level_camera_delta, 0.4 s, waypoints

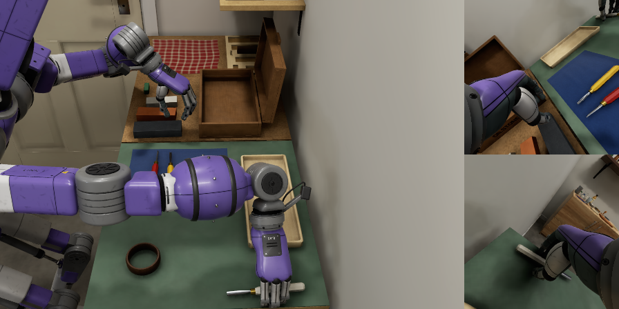R 97 769 478, 0 100 0, 11 0 -99, 36, tips 15 22 125, 21 72 125, 4 72 125, -12 73 121. L -142 697 959, -1 100 -5, -99 0 12, 32, tips 15 -24 124, 21 -70 125, 4 -70 125, -12 -71 122. Base. Camera 1634, 1 66 75, 100 -2 0

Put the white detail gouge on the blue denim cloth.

R500500500500500500487t500508500i500493500m500493500r500493500 L500500500500499500501t501501500i500500500m500500501r500500500 B500500500
